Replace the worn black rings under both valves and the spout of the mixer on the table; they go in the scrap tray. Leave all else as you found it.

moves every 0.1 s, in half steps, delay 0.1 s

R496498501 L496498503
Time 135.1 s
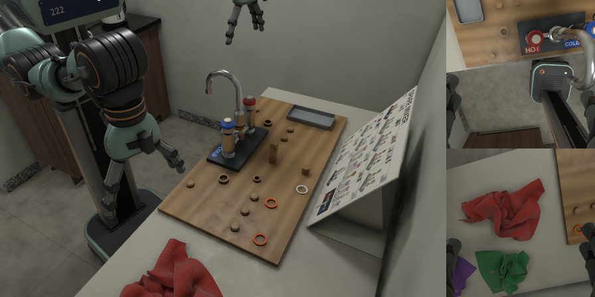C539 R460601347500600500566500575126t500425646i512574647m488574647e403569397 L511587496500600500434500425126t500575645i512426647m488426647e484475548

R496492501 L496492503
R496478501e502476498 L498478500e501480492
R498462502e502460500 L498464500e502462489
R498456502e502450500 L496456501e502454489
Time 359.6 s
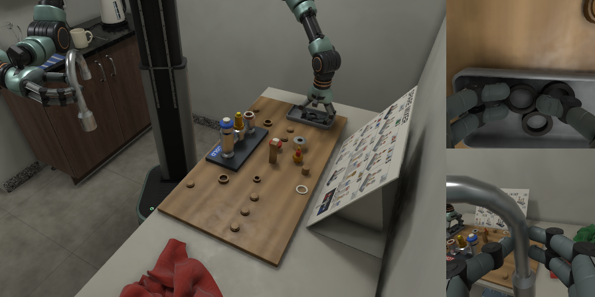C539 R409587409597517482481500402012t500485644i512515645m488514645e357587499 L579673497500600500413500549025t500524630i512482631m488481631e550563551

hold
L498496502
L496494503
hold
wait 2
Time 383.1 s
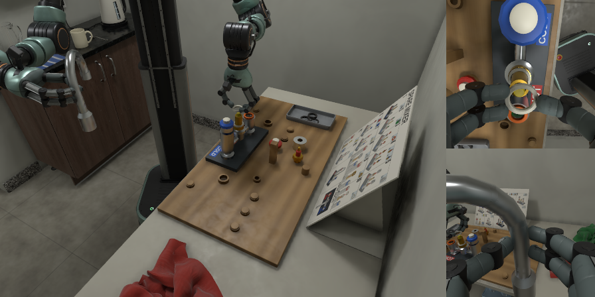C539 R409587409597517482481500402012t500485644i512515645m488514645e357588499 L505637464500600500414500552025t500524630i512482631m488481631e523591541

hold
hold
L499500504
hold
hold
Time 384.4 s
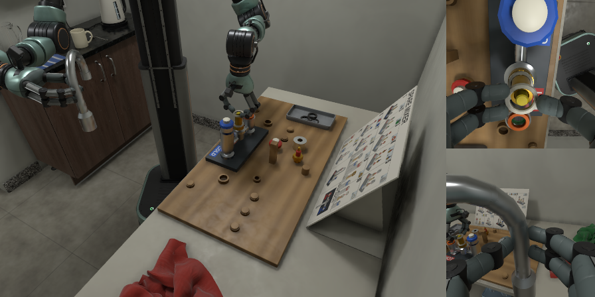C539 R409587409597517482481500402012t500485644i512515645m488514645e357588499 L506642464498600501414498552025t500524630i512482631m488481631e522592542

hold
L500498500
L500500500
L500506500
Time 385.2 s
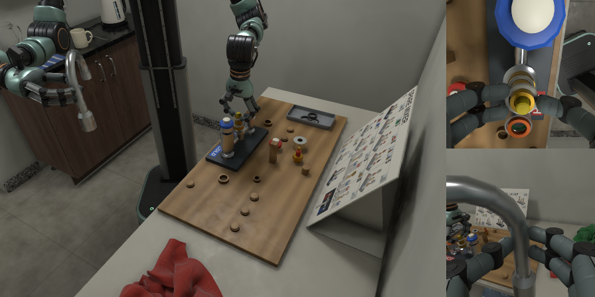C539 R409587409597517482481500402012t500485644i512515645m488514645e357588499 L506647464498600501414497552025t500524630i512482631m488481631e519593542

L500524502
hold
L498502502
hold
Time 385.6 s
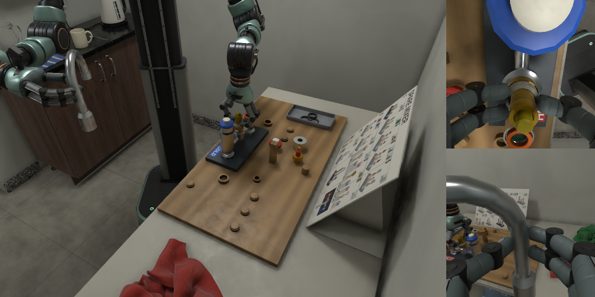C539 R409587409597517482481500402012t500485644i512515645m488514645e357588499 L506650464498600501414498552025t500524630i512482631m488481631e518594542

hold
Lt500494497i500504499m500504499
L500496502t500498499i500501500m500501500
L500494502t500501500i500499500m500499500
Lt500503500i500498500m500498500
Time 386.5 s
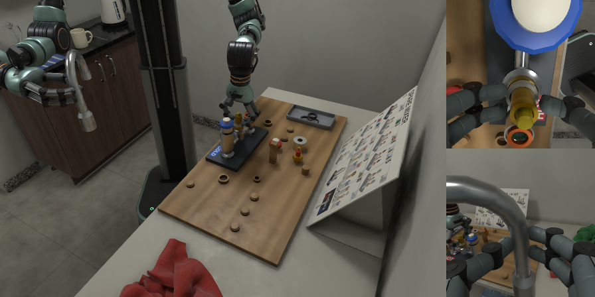C539 R409587409597517482481500402012t500485644i512515645m488514645e357588499 L506649464498600501414498552033t500528630i512478631m488477631e518594542

L500476502
hold
hold
L499498504t500499500
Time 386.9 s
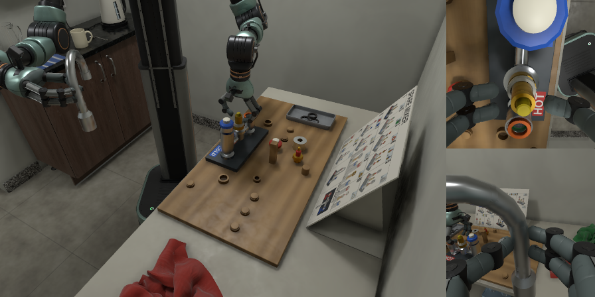C539 R409587409597517482481500402012t500485644i512515645m488514645e357588499 L506645464498600501414498552042t500530630i512471631m488471631e520593542

Lm500499500
Lt500504505i500495505m500494505
Lt500515513i500481514m500481514
Lt500530517i500465516m500465516
Lt500537511i500462510m500462510
Lt500528504
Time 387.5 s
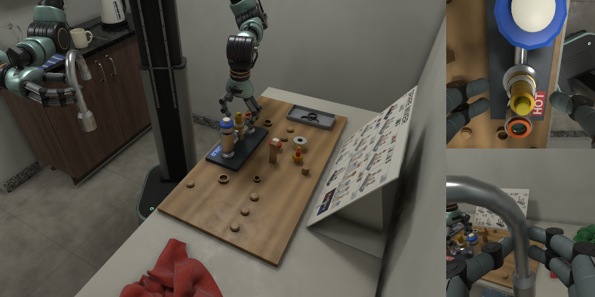C539 R409587409597517482481500402012t500485644i512515645m488514645e357588499 L506645464498600501414498552074t500544642i512453644m488453644e520593542

Lt500518499i500487499m500487499
hold
hold
L498476502500500498500t500496500i500505500m500505500
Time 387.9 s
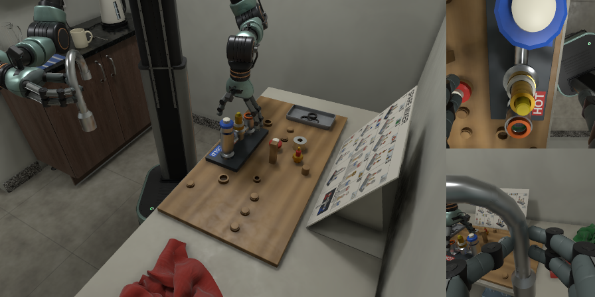C539 R409587409597517482481500402012t500485644i512515645m488514645e357588499 L506645464498600501414498552126t500574646i512427646m488426646e520593542

L500452502497500496500t500488500i500513500m500513500
L511436496497494496500t500488500
L527436491500486498500t500490500i500511500m500511500
L557452476500472500500t500493500i500512500m500512500
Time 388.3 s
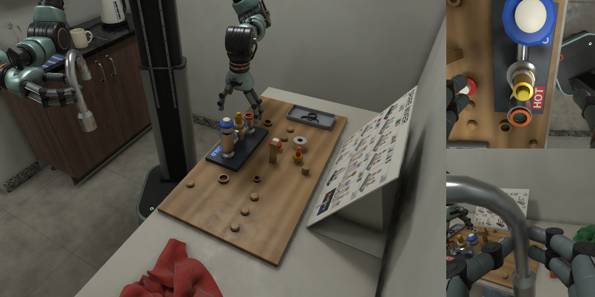C539 R409587409597517482481500402012t500485644i512515645m488514645e357588499 L507638464500600500414500550111t500565646i512437647m488437647e524591541

L583478465500460500500t500494499i500512500m500512500
L595504461500452500500t500494499i500512500m500512500
L596520459500452500500t500494500i500512500m500512500
L595532459500452500500t500493500i500512500m500512500
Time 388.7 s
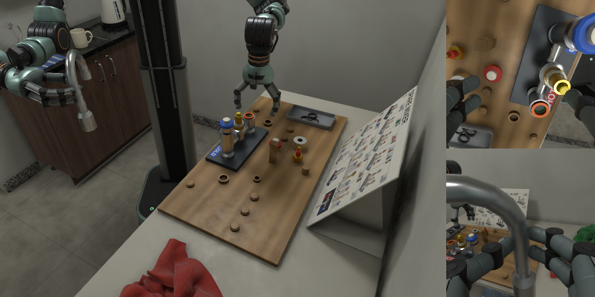C539 R409587409597517482481500402012t500485644i512515645m488514645e357588499 L522632457500600500404500526090t500557646i512450647m488450647e537580535

L591538462498454498500t500492500i500512500m500512500
L589546464498454498500t500491500i500512500m500512500
L584548467498458498500t500490500i500511500m500511500
L566544472500466498500t500490500i500505500m500505500
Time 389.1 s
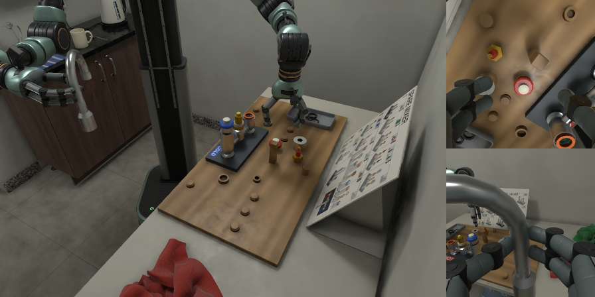C539 R409587409597517482481500402012t500485644i512515645m488514645e357588499 L542641448499600501400499492068t500548646i512464647m488463647e538578528

L547534480500476498500t500491500i500505500m500505500
L523518490500488498500t500488500
Lt500496499i500504499m500504499
L499498504498500498500t500484496i500514496m500514496
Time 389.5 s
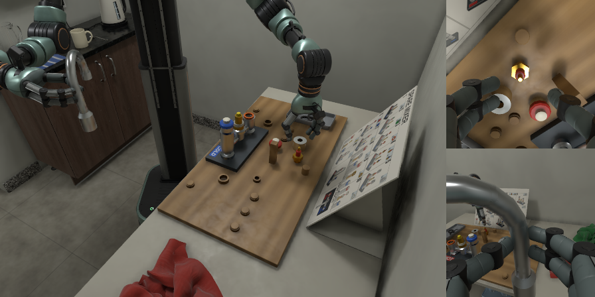C539 R409588409597517482481500402012t500485644i512515645m488514645e357588499 L553648443499600501404500473049t500537646i512471647m488470647e535579520

Lt500496500i500501500m500501500
Lt500488498i500507499m500508499
Lt500503502i500493502m500493502
Lm500495501
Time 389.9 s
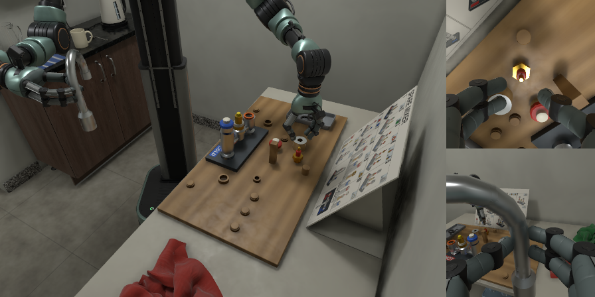C539 R409587409597517482481500402012t500485644i512515645m488514645e357588499 L553648443500600500404500473033t500527644i512477646m488477646e535579521

L496496501
hold
hold
L496496503
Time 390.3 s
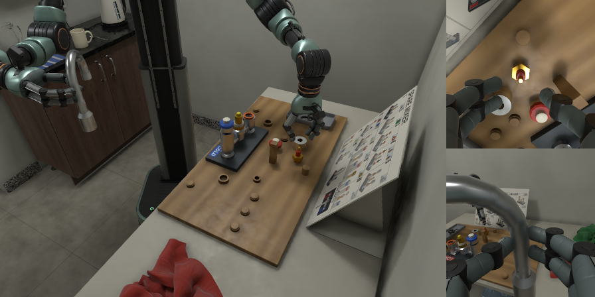C539 R409587409597517482481500402012t500485644i512515645m488514645e357588499 L553648443500600500404500473040t500530646i512472647m488472646e535579521

hold
hold
L498522502
L496550503500502500500
L497568505
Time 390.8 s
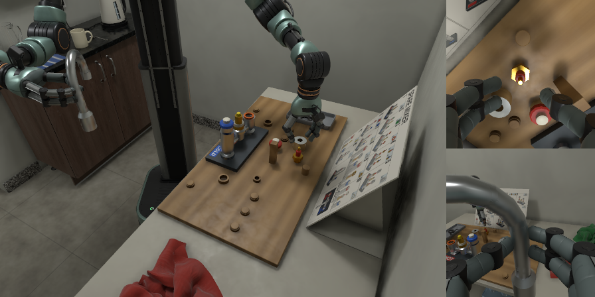C539 R409587409597517482481500402012t500485644i512515645m488514645e357588499 L553652443500600500404500474041t500530646i512472647m488472646e534580520

L498570502
L498564502
L498554502
L499530504
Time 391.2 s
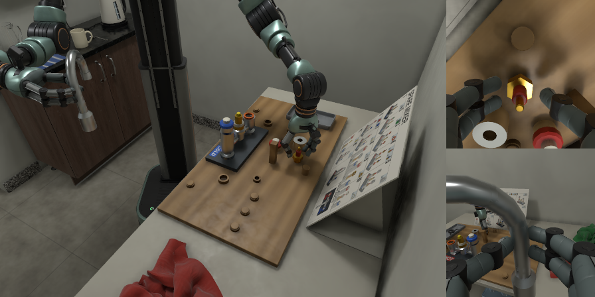C539 R409587409597517482481500402012t500485644i512515645m488514645e357588499 L553668443499600500403500474041t500530646i512472647m488472646e527584514

hold
hold
hold
hold
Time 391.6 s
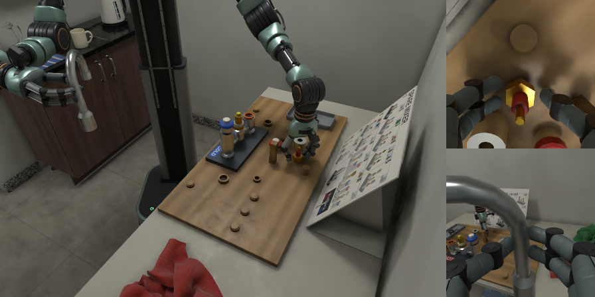C539 R409587409597517482481500402012t500485644i512515645m488514645e357588499 L553669443500600500403500474041t500530646i512472647m488472646e526584514

Lt500496500i500504500m500504500
Lt500488500i500512500m500512500
Lt500488500i500512500
Lt500497500i500501500m500501500
Lt500489496i500508497m500508497
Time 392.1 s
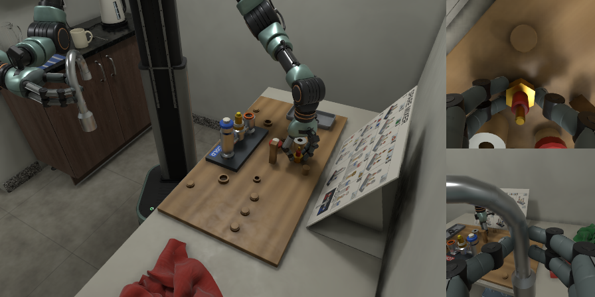C539 R409587409597517482481500402012t500485644i512515645m488514645e357588499 L553669443500600500403500474025t500522646i512479647m488479647e526584514

Lt500474487i500519492m500520492
Lt500463478i500530486m500530486
Li500530486m500530486
L498492500t500465479i500531486m500531486
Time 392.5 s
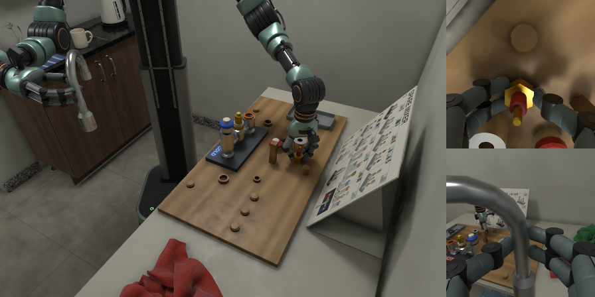C539 R409587409597517482481500402012t500485644i512515645m488514645e357588499 L553669443500600500403500474021t500518644i512480646m488480646e526584514

L498474500m500531485
L496450503
L490426512500496498500
L479412522500492500500
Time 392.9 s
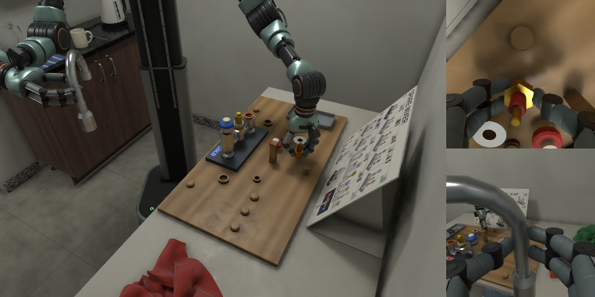C539 R409588409597517482481500402012t500485644i512515645m488514645e357588499 L552663443500600500403500474021t500518644i512480646m488480646e528583516

L462416541500484500500
L445434556500478500500
L429454571500474500500
L422472576500470502500
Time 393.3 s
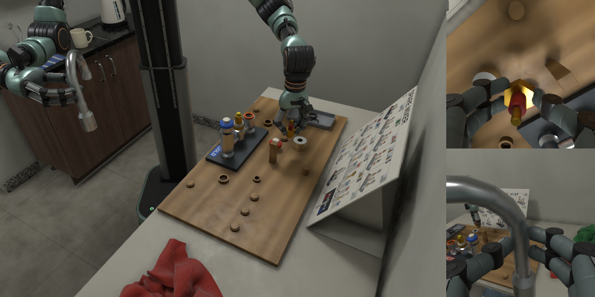C539 R409587409597517482481500402012t500485644i512515645m488514645e357588499 L542647454501600500408501460021t500518644i512481646m488480646e539578534

L420478579500468502500
L420480579500468502500
L422484578500470502500
L422490576500470502500
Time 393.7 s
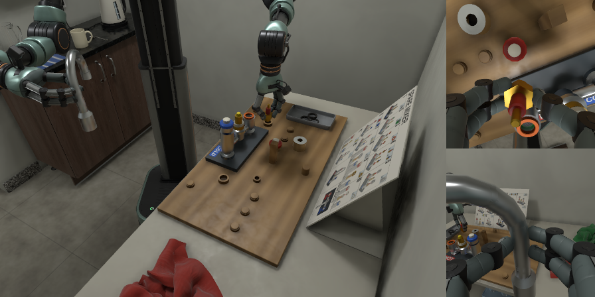C539 R409587409597517482481500402012t500485644i512515645m488514645e357588499 L525643470501600500420500440020t500518644i512482646m488480646e545572547

L437500561500474502500
L452508549500480500500
L474506527500490500500
hold
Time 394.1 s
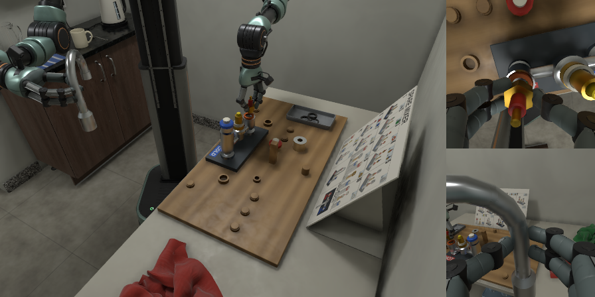C539 R409587409597517482481500402012t500485644i512515645m488514645e357588499 L515644480501600499429500430020t500518644i512482646m488480646e543573554

L498498502502500502500
hold
hold
hold
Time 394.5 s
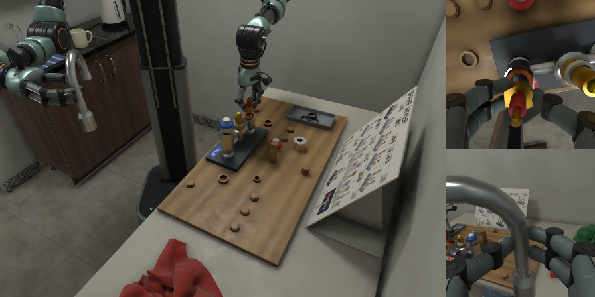C539 R409587409597517482481500402012t500485644i512515645m488514645e357588499 L515644480500600500429500430020t500518644i512482646m488480646e542573554

hold
Lt500466480i500528486m500532484
L500498502
hold
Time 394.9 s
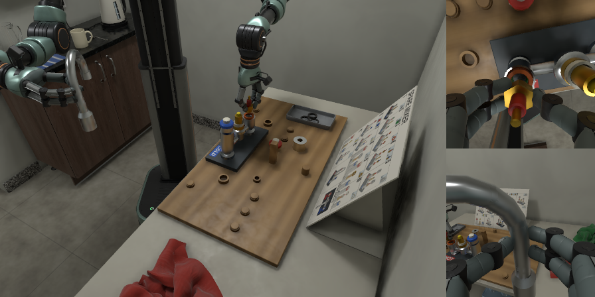C539 R409587409597517482481500402012t500485644i512515645m488514645e357588499 L515644480500600500429500430020t500518644i512482646m488480646e542573554

hold
hold
L500504502503500495500
L498510500507500493500
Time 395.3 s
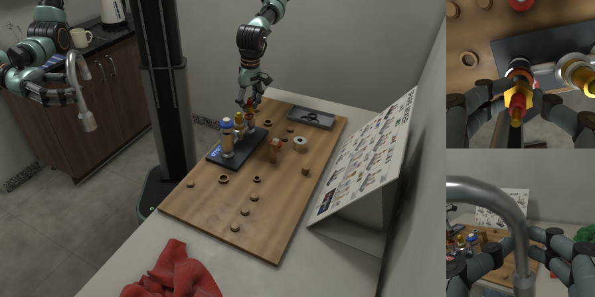C539 R409587409597517482481500402012t500485644i512515645m488514645e357588499 L515645480501600501429502430020t500518644i512482646m488480646e541575554

L496514501
L496518501
L498518502
L499514504
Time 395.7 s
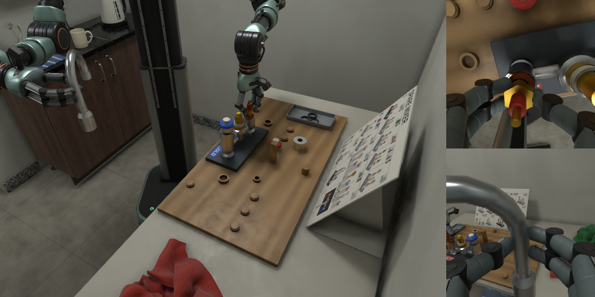C539 R409588409597517482481500402012t500485644i512515645m488514645e357588499 L515649480503600504429505430020t500518644i512482646m488480646e535581554

L501508504
hold
hold
L499500504500538500500
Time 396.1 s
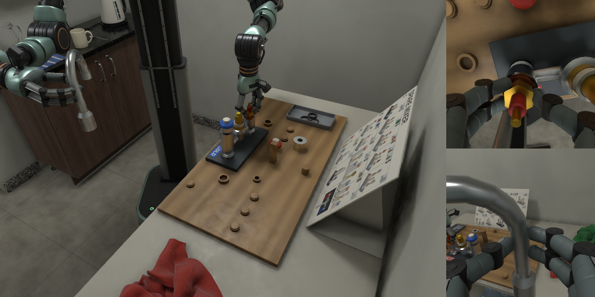C539 R409587409597517482481500402012t500485644i512515645m488514645e357588499 L515650480503600504429505430020t500518644i512482646m488480646e534582554

L497500505500578500500
L497500505500604500500
L497500507500616500500
L499500506500620500500
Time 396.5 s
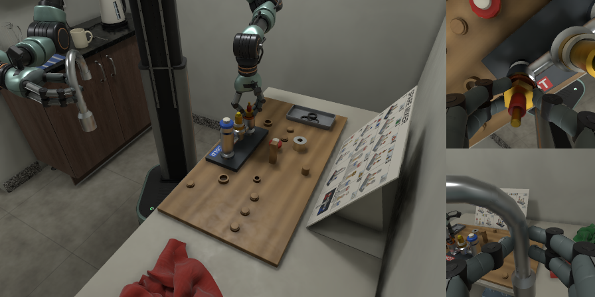C539 R409587409597517482481500402012t500485644i512515645m488514645e357588499 L515650480505600502402505478020t500518644i512482646m488480646e533582555

L499500506502626500500
L499500508502624500500
L501500508500624500500
L503500508500622500500
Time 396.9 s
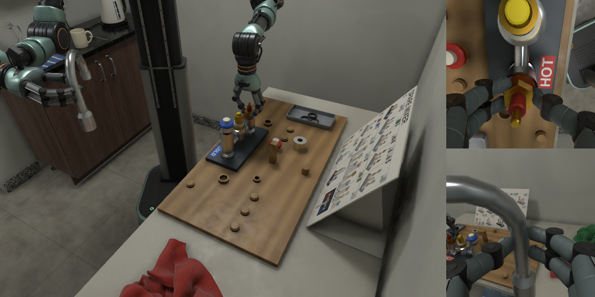C539 R409588409597517482481500402012t500485644i512515645m488514645e357588499 L515650481505600498422505562020t500518644i512482646m488480646e535580557

L503500506500624500500
L503500506500620500500
L505500505500618500500
L505500503500616500500t500467481m500533483
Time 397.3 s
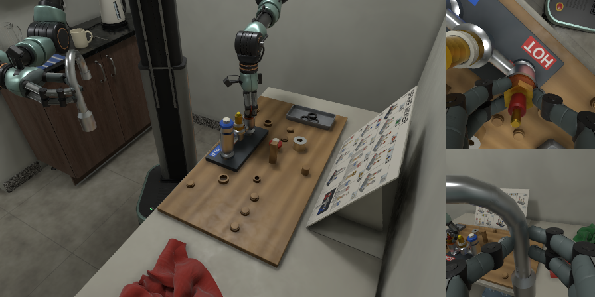C539 R409587409597517482481500402012t500485644i512515645m488514645e357588499 L515650481501600495498505600020t500518644i512482646m488480646e539576558

L505500503502618498500
L504500501500618498500
L504500501500618500500
L504500501500616500500
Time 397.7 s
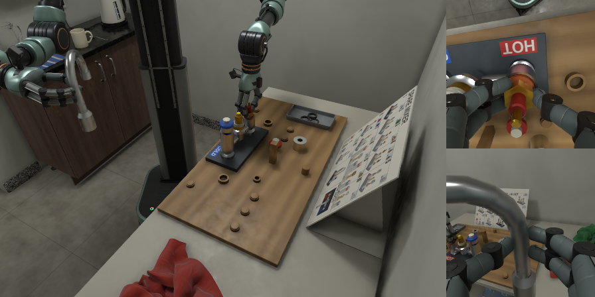C539 R409587409597517482481500402012t500485644i512515645m488514645e357588499 L515650481498600496573505568020t500518644i512482646m488480646e541573557

L502500500502614500500
L502500500500610498500
L502500500500610500500
L500500498500612500500
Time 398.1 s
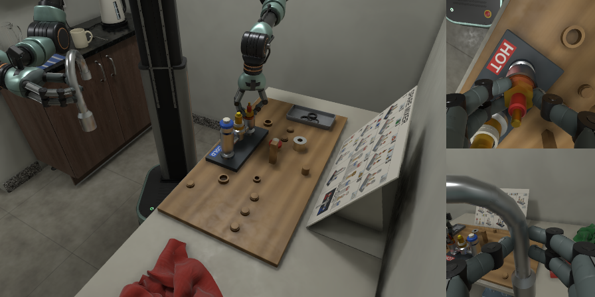C539 R409587409597517482481500402012t500485644i512515645m488514645e357588499 L516650481495600500598504482020t500518644i512482646m488480646e541574555

L500500498500614500500
L500500498500616500500
L498500498500616498500
L498500500500612498500
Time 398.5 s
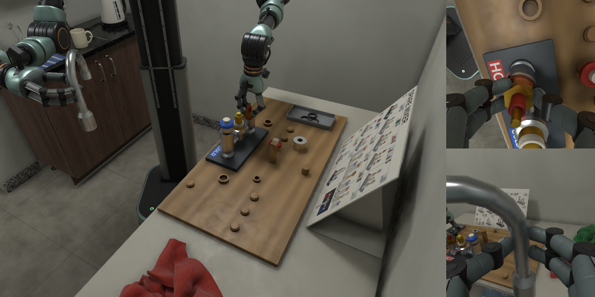C539 R409587409597517482481500402012t500485644i512515645m488514645e357588499 L516650480496600503561505421020t500518644i512483646m488480646e539577554

L498500500500604500500
L498500500500590500500
L498500502500552500500
L498500502
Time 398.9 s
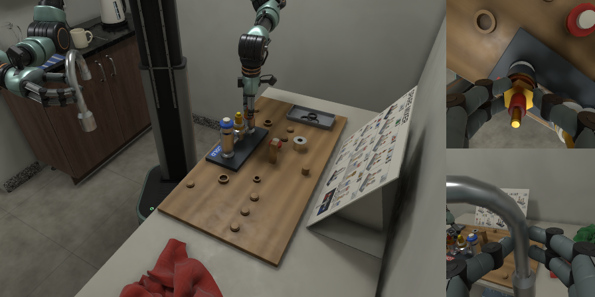C539 R409587409597517482481500402012t500485644i512515645m488514645e357588499 L516650480500600505496505400020t500518644i512483646m488480646e536580554

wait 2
Lt500476489i500520492m500524490
L498500502500494500500t500493498i500506498m500508498
L498500502500492500500t500501500i500499500m500499500
L498502502500488500500t500502500i500498500m500498500
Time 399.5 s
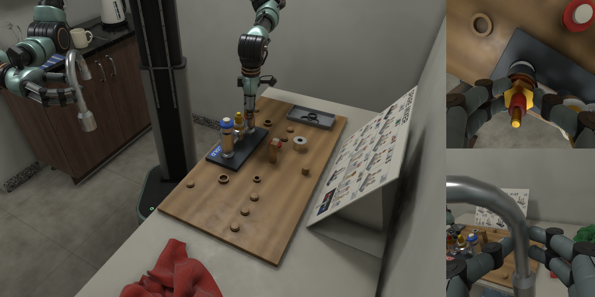C539 R409587409597517482481500402012t500485644i512515645m488514645e357588499 L516650480500600505494505400021t500519644i512482646m488480646e536580554

L500502502498464500500t500503500i500497500m500497500
L500500502498436500500t500504500i500495500m500496500
L499496504500410500500t500508500i500491500m500493500
L499496504500390500500t500507501i500491500m500494500
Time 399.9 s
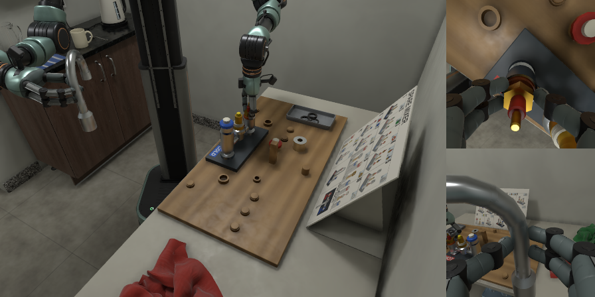C539 R409587409597517482481500402012t500485644i512515645m488514645e357588499 L516650480498600504527504404030t500523644i512477646m488475646e537579554

L499496504500386500500i500494501m500497500
L501498506500384500500i500498501
L501498506500384500500
L499498506500388500500i500501500
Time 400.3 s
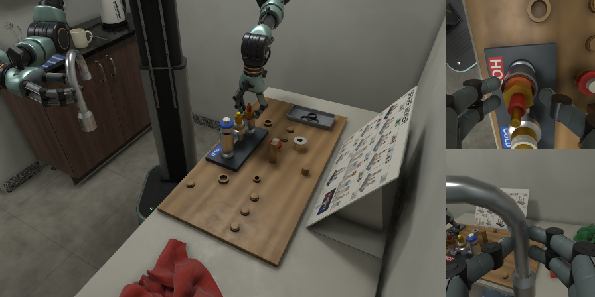C539 R409587409597517482481500402012t500485644i512515645m488514645e357588499 L516650481496600501590505456041t500529645i512470647m488471647e541575555

L499496504500390500500
L497496505498390500500
L497496505500386498500
L496498503500386500500
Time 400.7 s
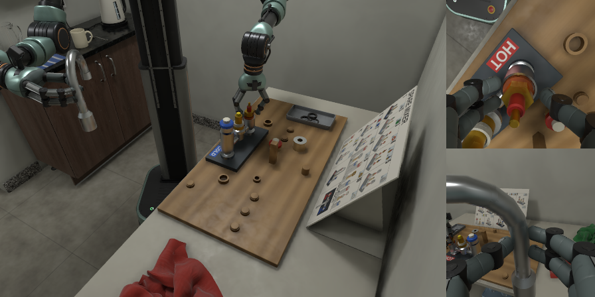C539 R409587409597517482481500402012t500485644i512515645m488514645e357588499 L516650481496600497594505533041t500529645i512471647m488471647e542573557

L496498503500382500500
L497498505500384500500
L496496503500384500500
L496496503498384500500
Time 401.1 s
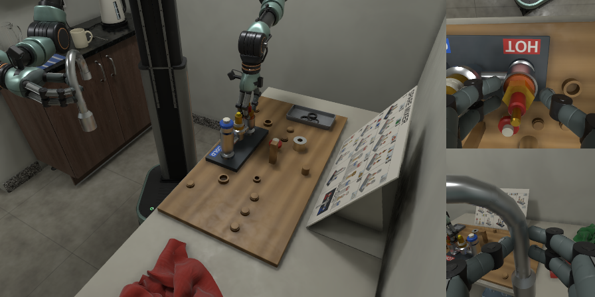C539 R409587409597517482481500402012t500485644i512515645m488514645e357588499 L516650481499600496546504588041t500529645i512471647m488471647e541574558

L498496500498384498500
L496498503500384500500
L496498501500384500500
L498498500500384500500
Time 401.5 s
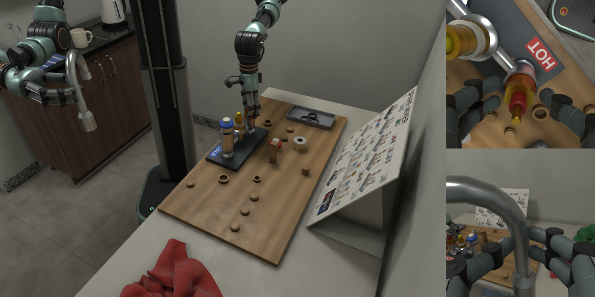C539 R409587409597517482481500402012t500485644i512515645m488514645e357588499 L515650481503600496465505593041t500529645i512471647m488471647e538577558

L500498500500382500500
L500498502500382500500
L498496502500386500500
L498496502500386500500
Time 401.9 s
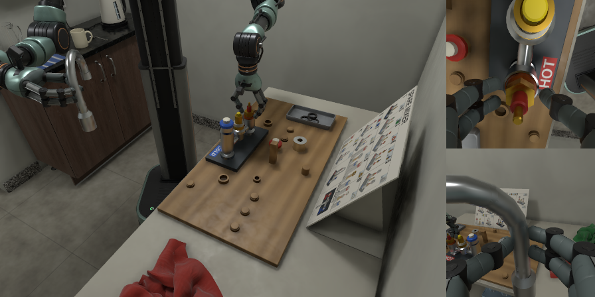C539 R409587409597517482481500402012t500485644i512515645m488514645e357588499 L515650481505600500404504526041t500529645i512471647m488471647e535581556

L500498500498392498500
L500498500500406498500
L498498502500440500500
hold
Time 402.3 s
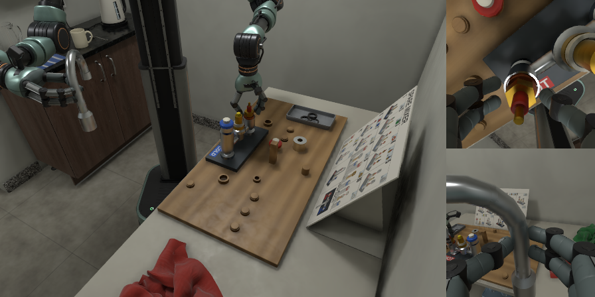C539 R409587409597517482481500402012t500485644i512515645m488514645e357588499 L515649480504600503408505461041t500529645i512471647m488471647e534582555

hold
hold
Lt500494500i500507500m500507500
L500496502500504500500t500488500i500512500m500512500
L500496502500506500500t500489500m500512500
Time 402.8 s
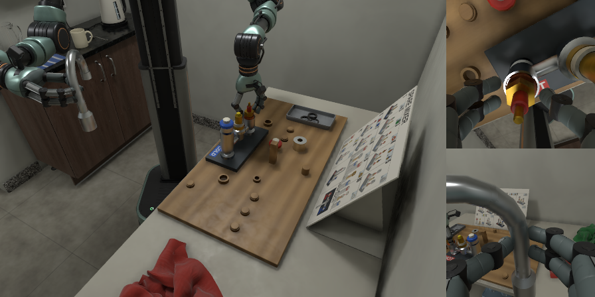C539 R409587409597517482481500402012t500485644i512515645m488514645e357588499 L515650481504600503413505452039t500528645i512472647m488472647e534581555

L498498502500508500500t500490497i500508498m500507498
L500498502500506498500t500479490i500516493m500514494
L501498504500510500500t500467481i500525488m500523489
L501498504500532500500t500469483i500522490
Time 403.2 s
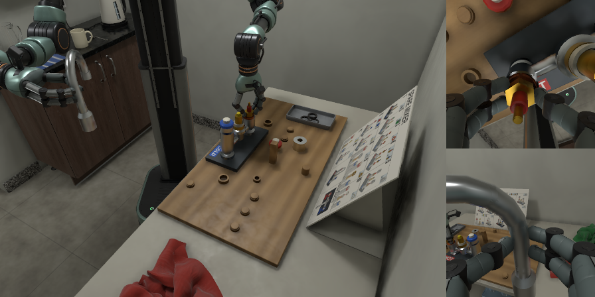C539 R409588409597517482481500402012t500485644i512515645m488514645e357588499 L515649480504600503411505455023t500521645i512481646m488481646e534582555

L501496506500560500500t500467481i500523489m500525489
L501496506500588500500t500466480i500524489m500526488
L501496506500606500500
L503496506500614500500
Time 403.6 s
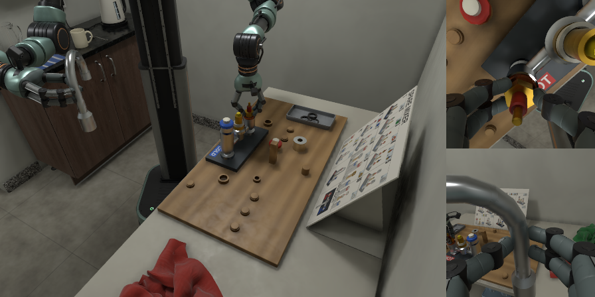C539 R409588409597517482481500402012t500485644i512515645m488514645e357588499 L515650480504600501400504494020t500519644i512483645m488481645e534581556

L503496506500618500500
L503496506500618498500
L505496503500620498500
L505496503500620500500
